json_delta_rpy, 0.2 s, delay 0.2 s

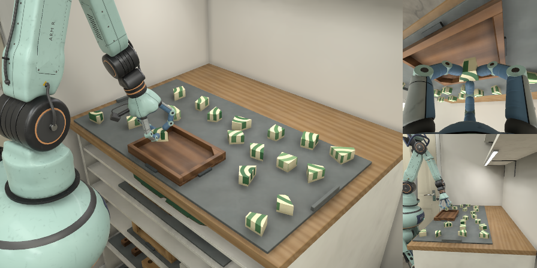R 346 30 956, 29 -17 -94, 78 61 13, 28, tips 0 -22 132, 19 11 132, -18 11 132. Base. Camera -277 -825 1592, 58 63 -52, 72 -69 -3

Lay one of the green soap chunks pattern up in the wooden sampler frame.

{"arm": {"position": {"x": -0.1, "y": -0.5, "z": -4.6}, "grip": 0.09}}
